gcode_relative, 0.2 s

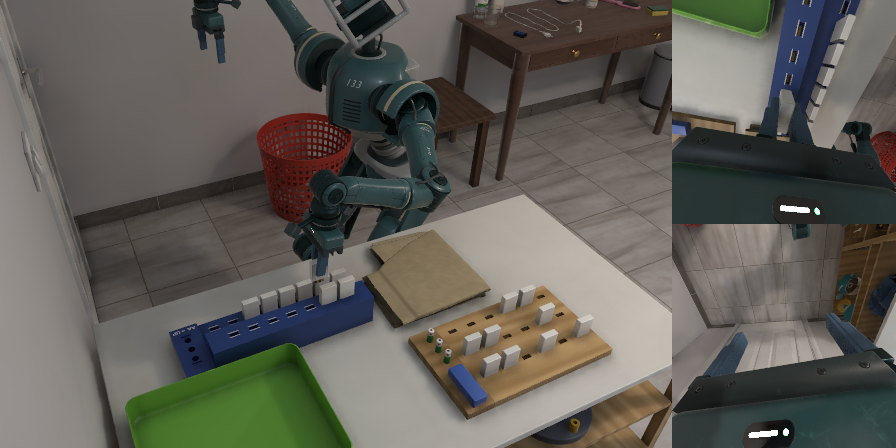R 381 -293 417, 0 0 -100, 0 100 0, 110. L 519 481 211, 12 -2 -99, -14 -99 0, 15. Base. Camera 1084 1367 1141, -45 -65 -61, -82 57 0

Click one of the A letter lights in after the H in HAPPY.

T2 G91 G1 X14.2 Y-10.4 Z-35.4 A0.0 B0.0 C0.0 S0.0
